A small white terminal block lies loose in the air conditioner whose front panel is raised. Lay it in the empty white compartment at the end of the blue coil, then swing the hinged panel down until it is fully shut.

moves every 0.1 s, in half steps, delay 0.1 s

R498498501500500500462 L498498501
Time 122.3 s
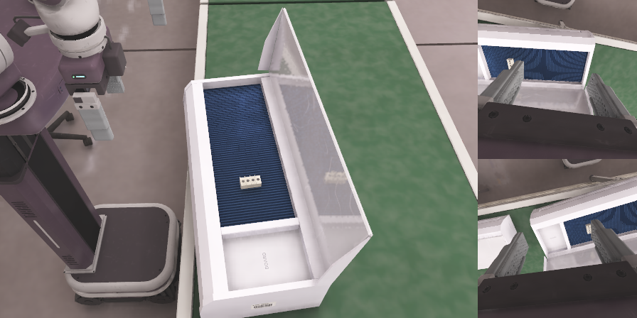C553 R447617362500600499499501600094e392524384 L456626451500600499499501600094e405527472

R503506505
R510516510
R526536517499498498500
R544556528
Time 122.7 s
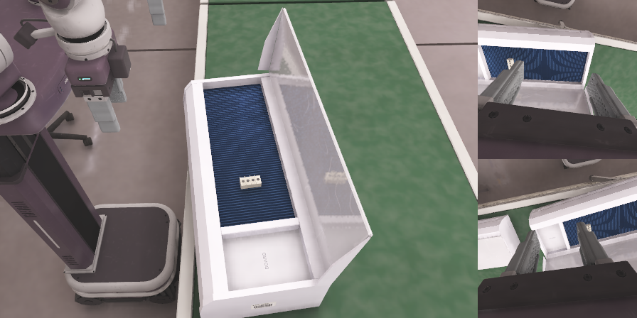C553 R449619363500600499498501600056e393524383 L455626451500600499499501600094e405527472

R553572536501496497500
R560580539
R562584540501496495500
R561584541501496495500
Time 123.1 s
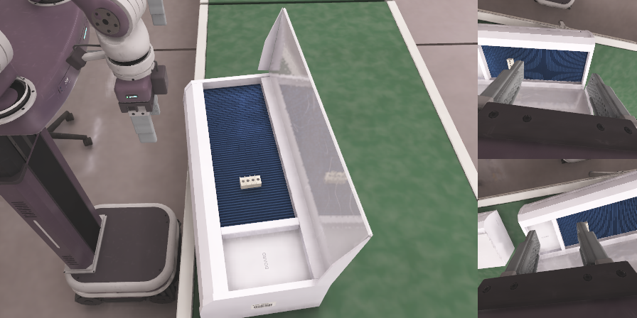C553 R463638372501600499496501600056e415530381 L456626451500600499499501600094e405527472

R560584544501496495500
R560584544501496495500
R561584541501496495500
R561586541501496495500
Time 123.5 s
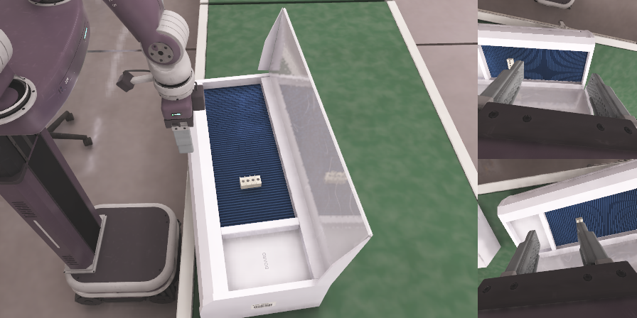C553 R475654379503600500493500600056e430538382 L456626451500600499499501600094e405527472

R561586541501496495500
R560586539501496495500
R558588540501494495500
R557590539500494493500
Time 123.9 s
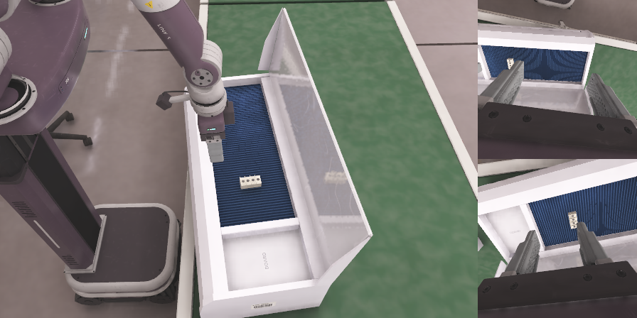C553 R488672387505600501490500600056e447553386 L456626451500600499499501600094e405527472

R556592537
R553592536500496496500
R549592532
R542588529501498495500
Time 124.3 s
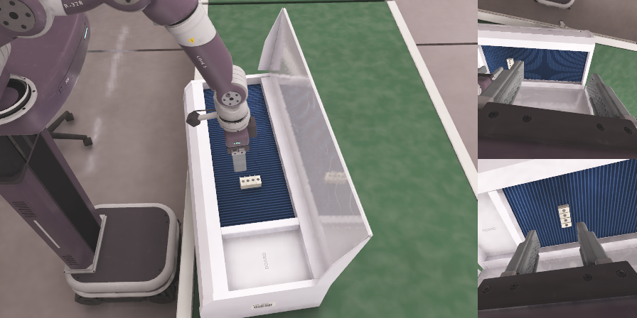C553 R500693395506600500487500599056e458573392 L456626451500600499499501600094e405526472

R531572521501498495500
R517548513
R507526505
R501508502
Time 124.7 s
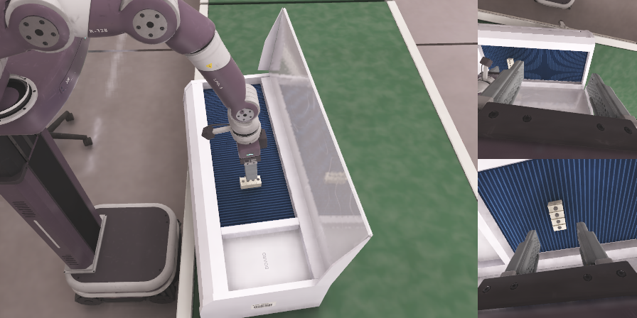C553 R506707399508600501486500599056e464591395 L456626451500600499499501600094e405526472

hold
hold
hold
hold
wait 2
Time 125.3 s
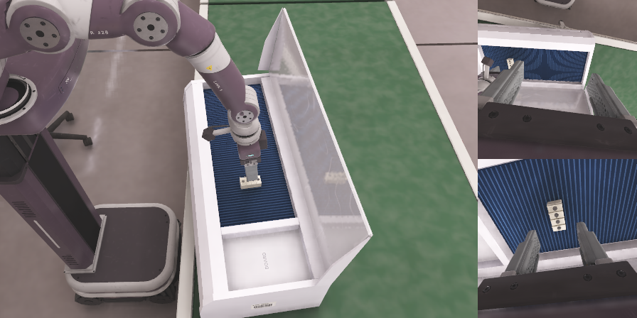C553 R506707399509600501486500599056e464591395 L456626451500600499499501600094e405526472

R497496499
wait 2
R498500501
R498508501
R498520501
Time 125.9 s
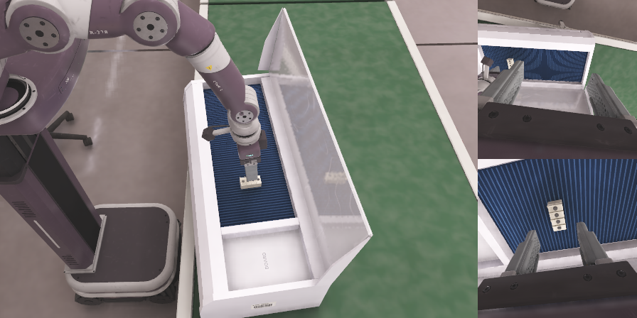C553 R506707399509600501486500599056e464591395 L456626451500600499499501600094e405526472

R500538500500498500500
R500554500
R500556500
R498550501
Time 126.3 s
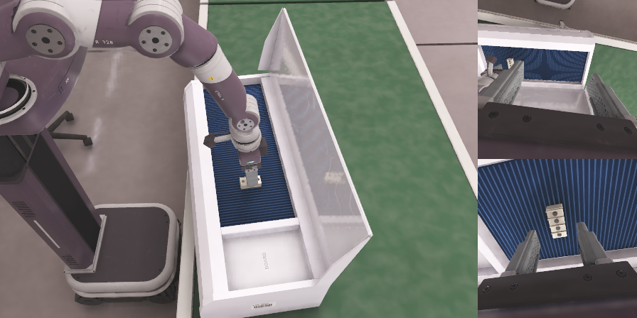C553 R506715399508600501485500599056e464598395 L456626451500600499499501600094e405526472

R498536501
R498524501
R498510501
R498502501
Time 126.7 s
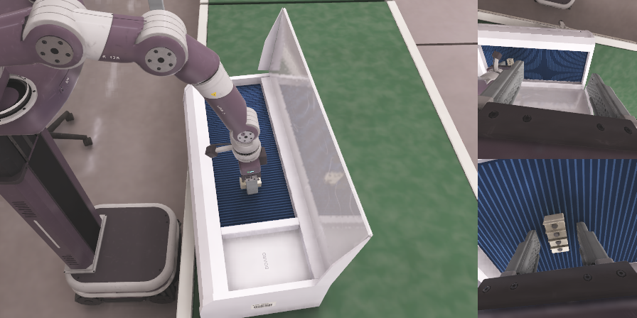C553 R507724399508600501485500599056e465607395 L456626451500600499499501600094e405526472

hold
R497498499500500500460
R497498499500500500460
R499498498500500500460
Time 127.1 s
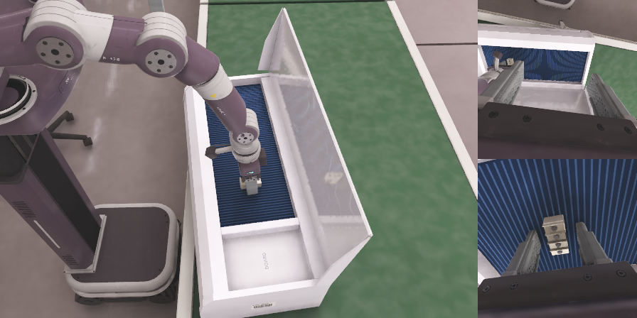C553 R506724399508600501485500599039e465607395 L456626451500600499499501600094e405526472

R500498500500500500475
R498498501
hold
hold
hold
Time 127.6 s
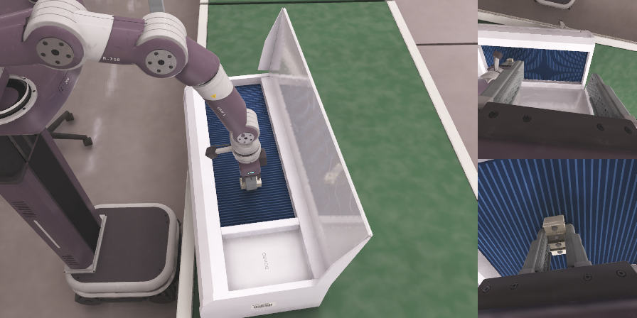C553 R507724399508600501485500599025e465608395 L456626451500600499499501600094e405526472

R497488499
R497474499
R498456501
R498446501500500500500
R498452501
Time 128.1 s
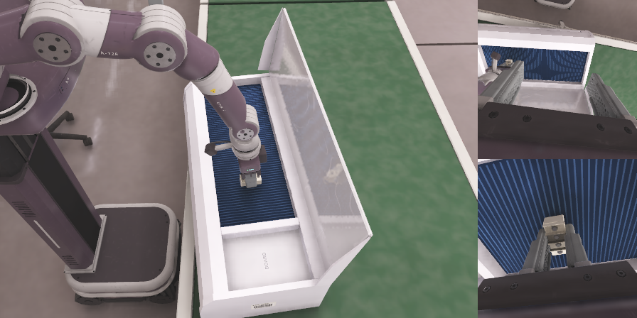C553 R507719399509600501485500599025e465602395 L456626451500600499499501600094e405526472

R497468499
R497484499
R497494499
hold
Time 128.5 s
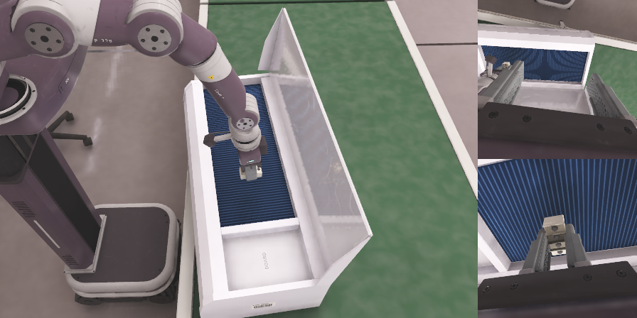C553 R506712399508600501485500599025e464596395 L456626451500600499499501600094e405526472

hold
R500496488
R504496470
R509494444
R511494420
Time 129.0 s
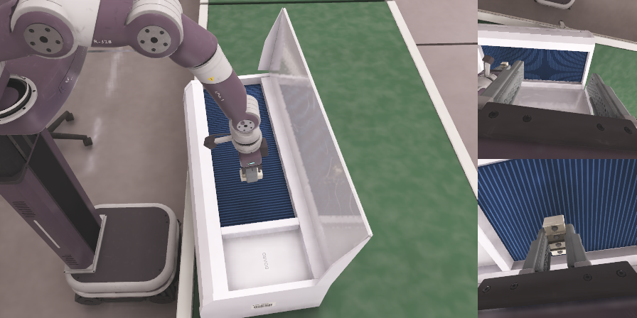C553 R507712396508600501485500599025e464596393 L456626451500600499499501600094e405526472

R513492402
R515492394
R514492393
R514492393499502498500
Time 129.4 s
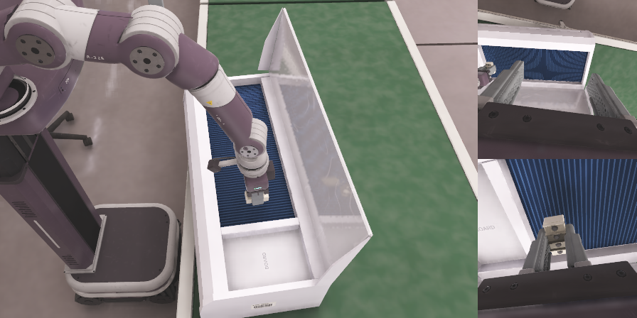C553 R510711377508600502485499599025e465596380 L456626451500600499499501600094e405526472

R517492393
R514498397
R513522411
R510548429
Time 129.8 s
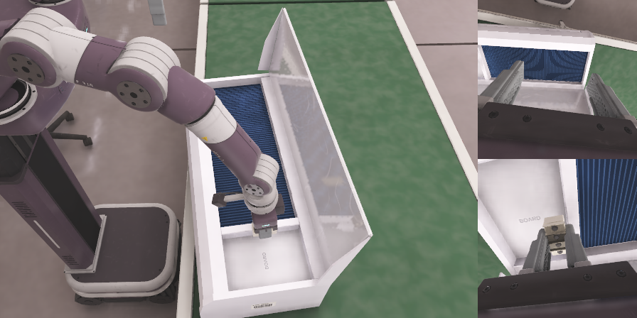C553 R513710354508600502485499599025e463601366 L456626451500600499499501600094e405526472

R505558460
R501550486
R498536501
R498524504 L496500505
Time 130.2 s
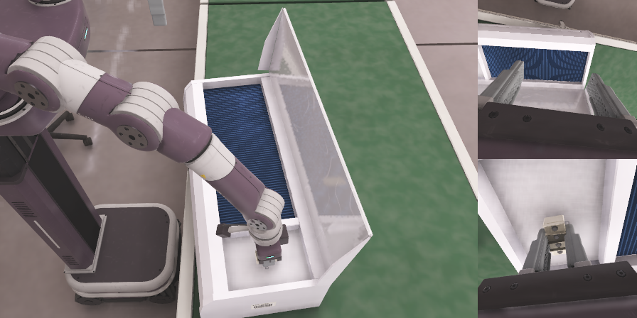C553 R515721344508600502486500599025e461617360 L456626451500600499499501600094e405526472

R498512504
R498502504500500500531
L498498501
hold
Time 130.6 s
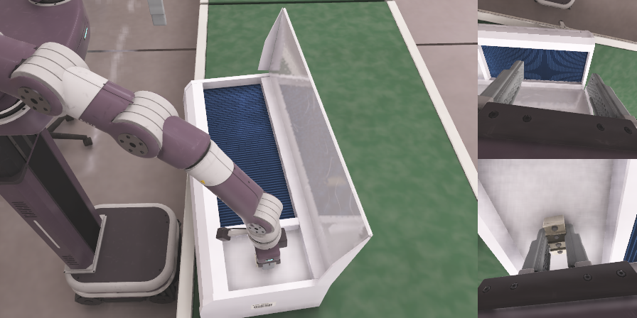C553 R515724344508600501486500599039e460621361 L455626451500600499499501600094e405526472

hold
hold
hold
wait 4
R498484504
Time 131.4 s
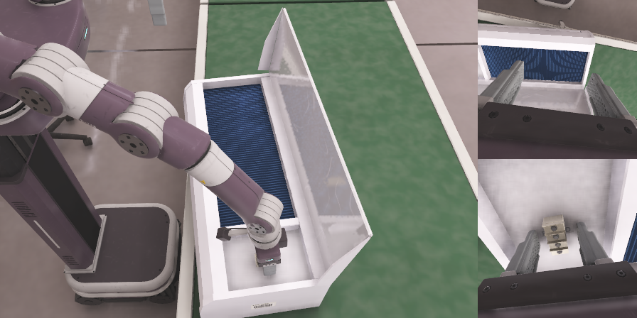C553 R515724344508600501486500599056e460621361 L456626451500600499499501600094e405526472

R498466504
R499440505
R501420513
R509406532501500495500
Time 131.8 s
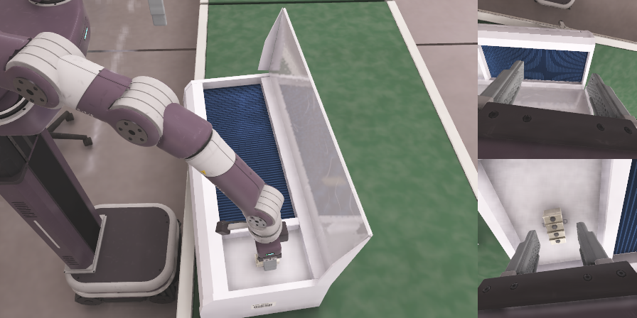C553 R515716345509600501486500599056e461613361 L456626451500600499499501600094e405526472

R514408552501500490500
R518414568502500487500
R522420578504500486500
R524424581504500486500
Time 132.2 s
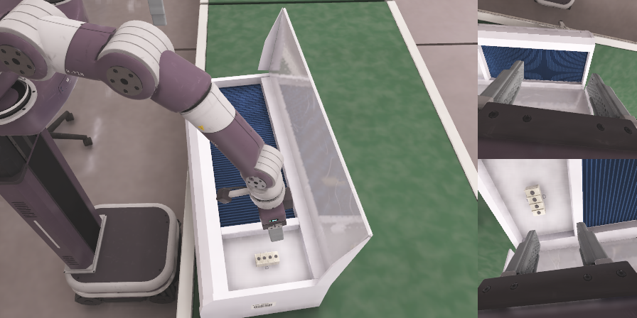C553 R519697356517599502486501599056e462592366 L456626451500600499499501600094e405527472

R526424580504500486500
R526424580504500486500
R526424580504500486500
R524422581504500486500
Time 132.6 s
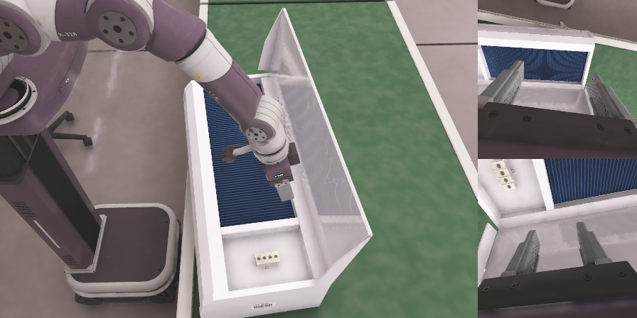C553 R525682372527596504486500599056e460578376 L456626451499600499499501600094e405527472

R524422581504500486500
R526424580503500485500
R525426578501500486500
R530428580503500485500
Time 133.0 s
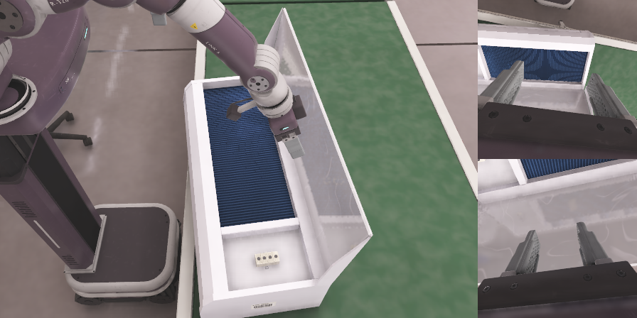C553 R531666389538592505486500599056e456567385 L456626451500600499499501600094e405527472

R535432581503498485500
R544446583503498489500
R553460583502500492500
R558480577502500492500
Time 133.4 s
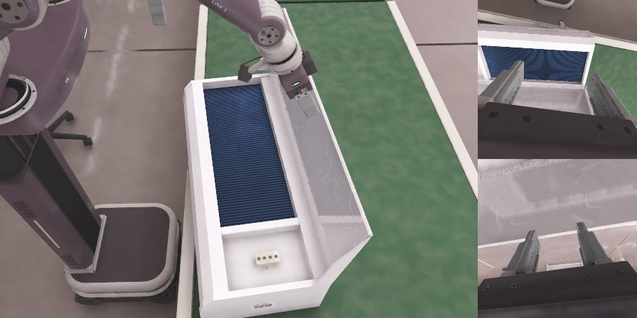C553 R539653407546589506486500599056e454563394 L455626451500600499499501600094e405527472

R558498568502500492500
R548524546
R536542523
R525542507
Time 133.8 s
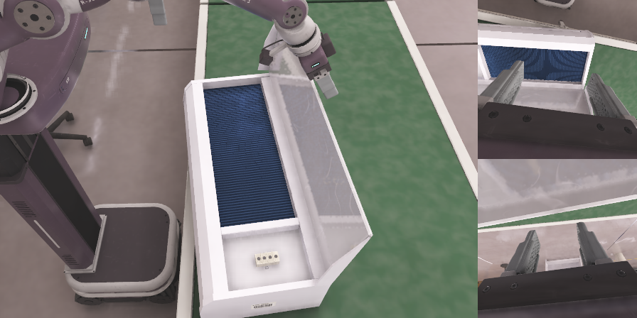C553 R552656419549587507486500599056e461579402 L456626451500600499499501600094e405526472

R514530501
R506516499
R499504498
hold
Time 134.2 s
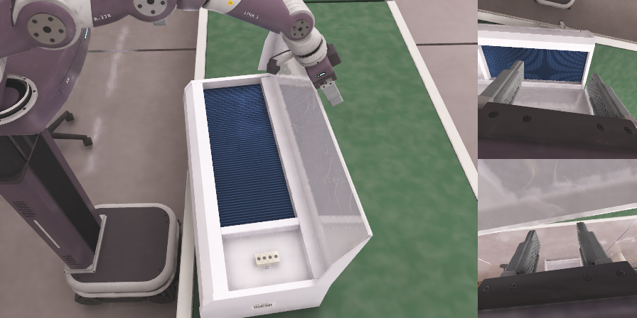C553 R554661420549587507486500599056e462584403 L456626451500600499499501600094e405526472

R497498499
hold
R496500498
R486502496
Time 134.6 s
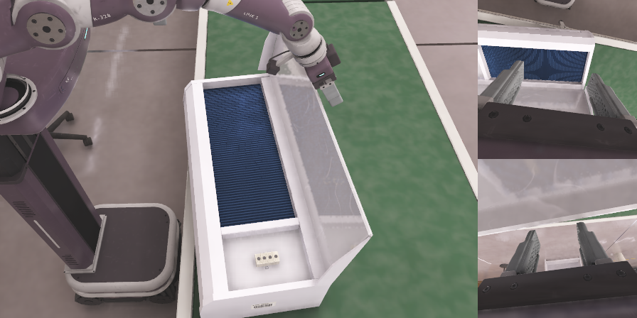C553 R554661420549587507486500599056e462584402 L456626451500600499499501600094e405526472

R473506493499500503500
R453504490499500505500
R434502490500500507500
R409508486498500513500
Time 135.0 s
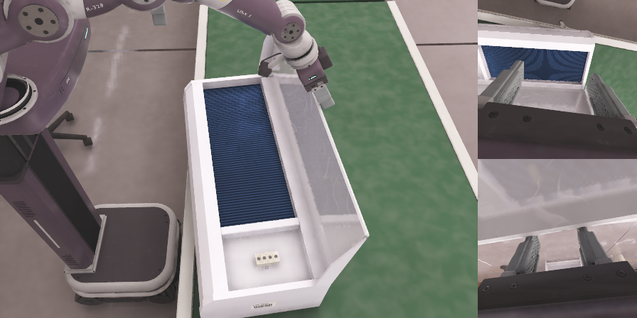C553 R548661418548587507486500599056e460579402 L456626451499600499499501600094e405526472

R391514483497500518500
R385524481497500518500e476446498 Le502502499
R389534484497500518500
R392546484496500521500
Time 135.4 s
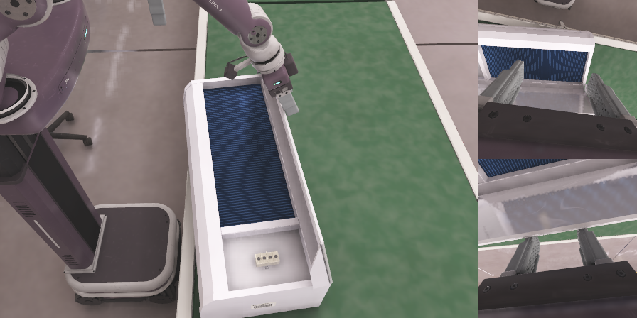C553 R526665415539592506486500599056e454566401 L455626451500600499499501600094e405527472

R398554483496500521500
R403564484496500521500
R411572487497500523500
R422580490498500520500
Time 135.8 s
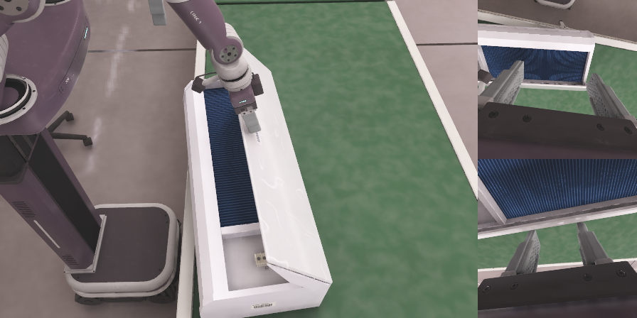C553 R506677412525597503486500599056e452563401 L456626451500600499499501600094e405527472

R431590489498498520500
R442596492498500520500
R455596494497500518500
R467590496497500515500
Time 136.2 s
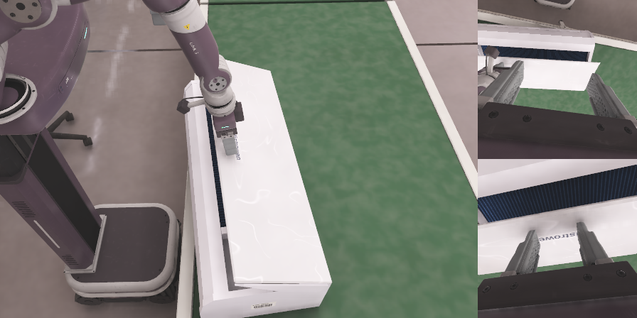C553 R492697410510599502486500599056e457574403 L456626451500600499499501600094e405527472

R477578497498500513500
R487560498499500510500
R493542500500500507500
R497528499
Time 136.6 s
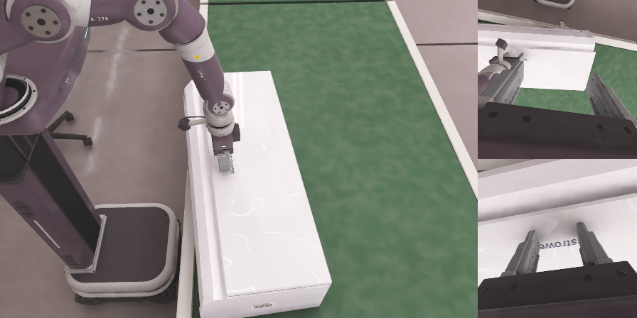C553 R488713410501600500486500599056e461590404 L456626451500600499499501600094e405527472

R497520499
hold
R497510499500500500500
hold
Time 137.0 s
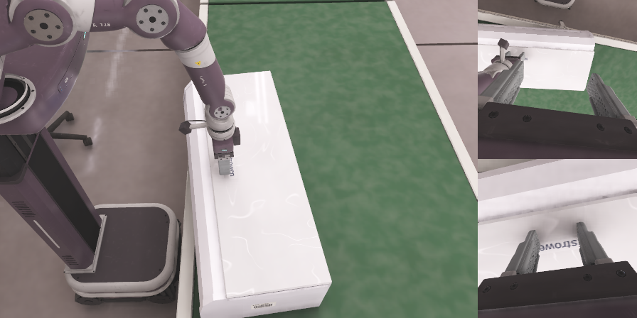C553 R488715410500600500486500599056e462593404 L455626451500600499499501600094e405527472

hold
R497498499
R497480499
R493448500
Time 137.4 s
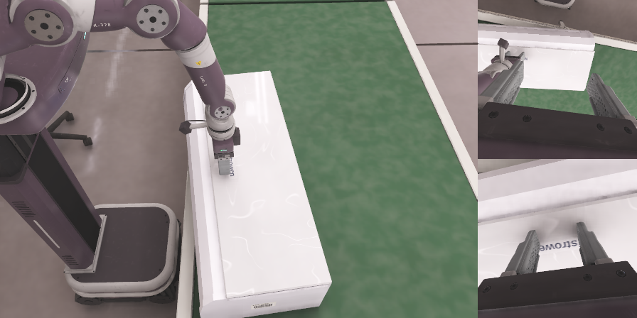C553 R488715409500600500486500599056e462593404 L456626451500600499499501600094e405527472

R483420498
R466406497
R453404495
R449412492
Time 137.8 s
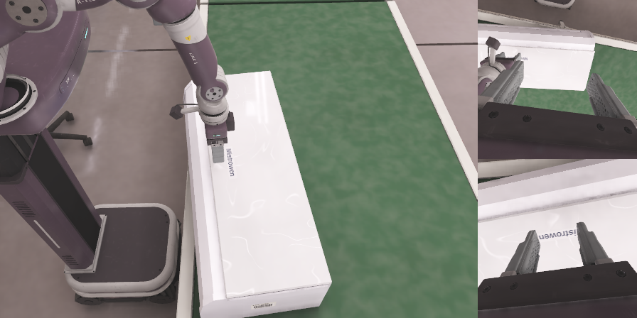C553 R482696409501600500486500599056e456574403 L455626451500600499499501600094e405527472

R454422492
R465442495
R477462497
R487482498
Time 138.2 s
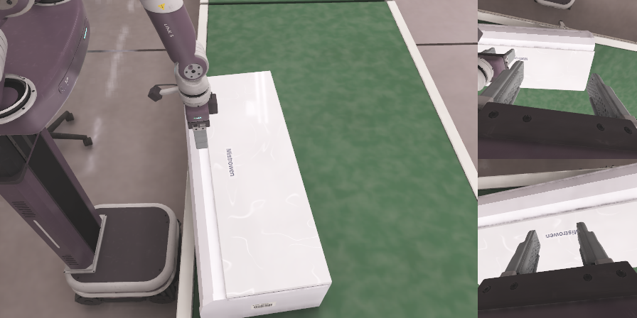C553 R475684408501600500486500599056e450563402 L456626451499600499499501600094e405527472

R495494499
hold
hold
hold
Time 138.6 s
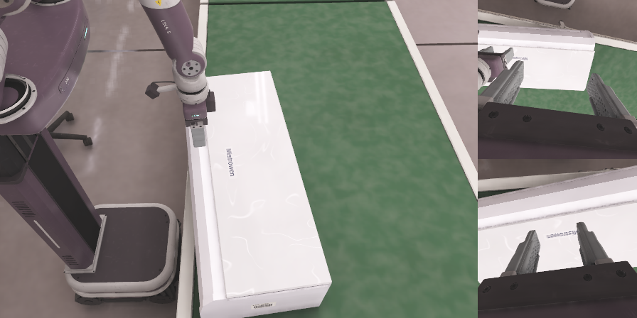C553 R475683408500600500486500599056e449561402 L456626451500600499499501600094e405527472

hold
hold
R499500498
hold
R497498499
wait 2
